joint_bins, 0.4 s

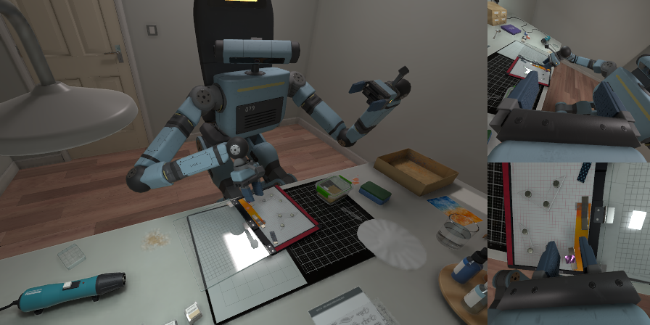R joints 35 54 -32 129 50 -92 -138, 521 -312 66, 51 8 -86, 16 -99 0, 35. L joints 54 17 -14 101 -67 82 -11, 556 123 349, -19 -98 -7, -93 16 34, 94. Torso joints 98. Camera 986 -672 595, -69 46 -56, 55 84 2

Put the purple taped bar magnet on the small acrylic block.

127 128 127 128 127 129 128 57 128 128 128 128 128 128 128 255 128
